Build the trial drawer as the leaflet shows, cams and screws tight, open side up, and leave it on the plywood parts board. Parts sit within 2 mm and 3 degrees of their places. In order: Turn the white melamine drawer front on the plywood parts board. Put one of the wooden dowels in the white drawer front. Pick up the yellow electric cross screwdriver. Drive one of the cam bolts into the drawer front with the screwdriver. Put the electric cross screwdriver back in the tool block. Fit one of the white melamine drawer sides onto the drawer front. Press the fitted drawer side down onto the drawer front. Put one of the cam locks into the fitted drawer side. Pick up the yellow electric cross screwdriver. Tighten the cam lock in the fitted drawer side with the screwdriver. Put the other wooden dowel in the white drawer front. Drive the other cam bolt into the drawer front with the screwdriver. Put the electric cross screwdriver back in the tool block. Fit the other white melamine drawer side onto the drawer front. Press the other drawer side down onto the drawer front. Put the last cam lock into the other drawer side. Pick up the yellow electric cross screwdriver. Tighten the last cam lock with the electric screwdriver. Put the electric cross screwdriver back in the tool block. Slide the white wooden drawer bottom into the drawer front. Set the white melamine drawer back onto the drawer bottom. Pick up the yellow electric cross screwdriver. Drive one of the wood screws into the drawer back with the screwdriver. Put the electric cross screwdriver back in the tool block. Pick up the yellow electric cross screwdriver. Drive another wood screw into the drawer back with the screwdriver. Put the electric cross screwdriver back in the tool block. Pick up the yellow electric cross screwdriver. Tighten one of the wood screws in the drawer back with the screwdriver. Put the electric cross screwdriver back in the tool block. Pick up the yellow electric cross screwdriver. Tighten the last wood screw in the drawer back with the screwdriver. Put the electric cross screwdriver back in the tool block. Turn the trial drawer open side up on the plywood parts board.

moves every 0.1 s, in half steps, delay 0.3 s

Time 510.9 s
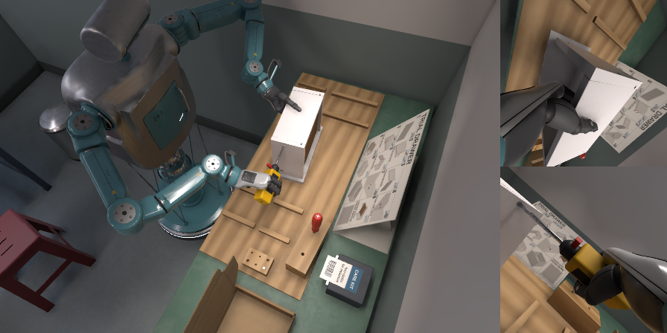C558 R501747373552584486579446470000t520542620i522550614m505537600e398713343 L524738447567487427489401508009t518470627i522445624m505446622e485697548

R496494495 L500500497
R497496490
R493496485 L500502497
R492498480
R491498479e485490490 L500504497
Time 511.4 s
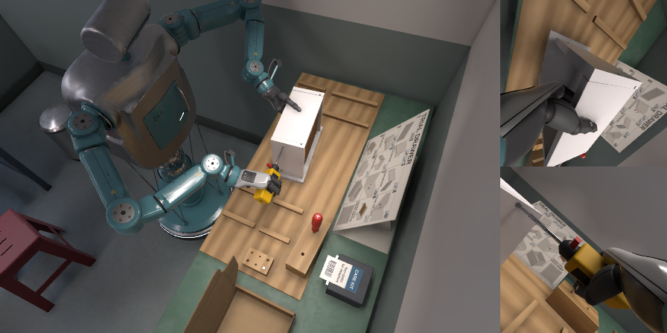C558 R501746373551585485580447471000t520542620i523550614m505537600e398712343 L524738447567486427489401508009t517470627i522445624m505446622e485697549

R490500476e482490487
R490498473e479492488 Li498512495m500509495
R494500481e486496492 Lt498482496i498513494m500510494
Re492500497 Lt499483497i498514494m500511494
Lt499484497m501512493
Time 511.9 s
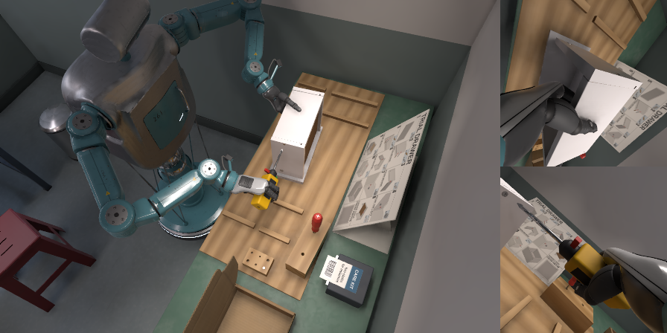C558 R498746367550585485580447470000t520542620i523550614m505537600e394711341 L524738447567486427489401508009t517470627i522445624m505446622e485698549

hold
R500498500 Lt499484497i498514493m501512492
hold
hold
R502498501
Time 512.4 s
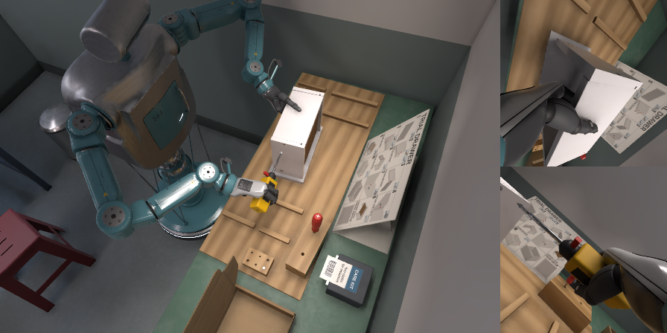C558 R498746365550585485580447470000t520542620i523550614m505537600e392711340 L524738447567487427489401508010t517471627i522446624m507447622e485697548

hold
hold
hold
L500500497496502499500
L498500499497500500500
L498498499499500502500
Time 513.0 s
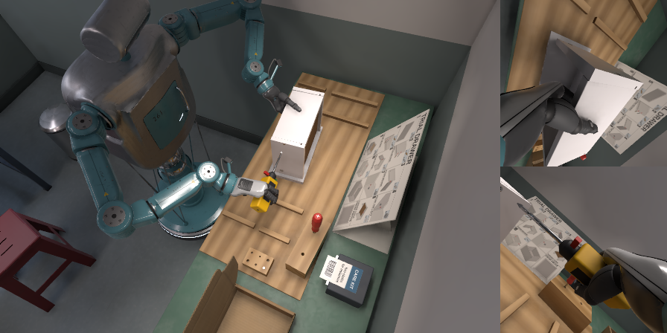C558 R498746366550585485580448470000t520542620i523550614m505537600e393711340 L524738447567488427490401507010t517472628i520447624m507447621e485697548

L498498499499500502500
hold
hold
Lt499501500i500501500m500501500
Lt498522498i500501500
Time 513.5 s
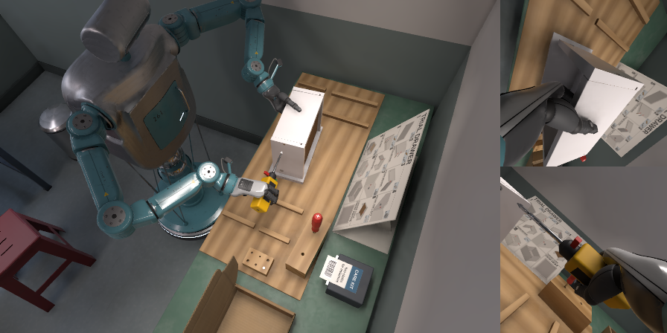C558 R498746366550585485580448470000t520542620i523550614m505537600e393711340 L524738447568490427492400506010t516472628i520447623m507447621e485696548

Lt500520498i500501500
Lt501520497
Lt499515497i500500499m500500499
Lt499505499
Lt498499501
Li500501500m500502500
